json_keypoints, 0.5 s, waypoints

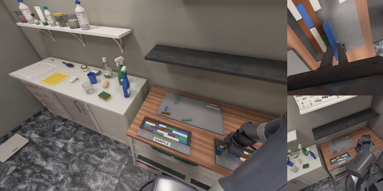R 424 -155 872, 1 1 -100, -100 8 -1, 15. Base. Camera 17 186 1535, 67 29 -68, 40 -92 0
{"arm": {"points": [423.1, -155.8, 991.9, 441.2, -156.5, 872.1, 406.5, -153.6, 871.9]}, "base": [0.0, 0.0, 0.000]}

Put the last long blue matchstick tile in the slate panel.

{"arm": {"points": [404.8, -183.5, 985.3, 415.3, -183.3, 865.3, 395.3, -183.9, 865.2]}, "base": [0.0, -0.1, 0.000]}
